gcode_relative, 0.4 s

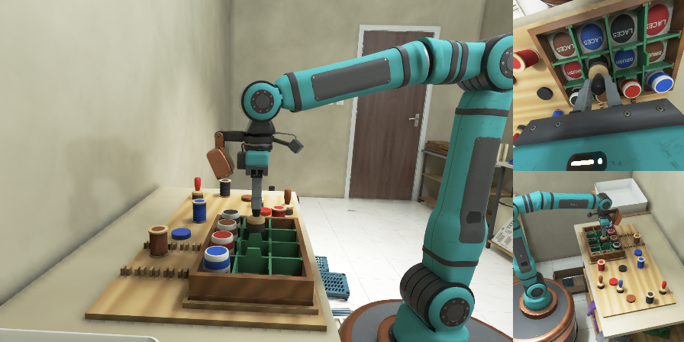R 553 26 150, 0 0 -100, 12 99 0, 23. Camera 619 707 366, -9 -97 -21, -100 9 3

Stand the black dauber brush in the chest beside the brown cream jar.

G91 G1 X0.6 Y0.2 Z-17.0 A0.0 B0.0 C0.0 S17.1
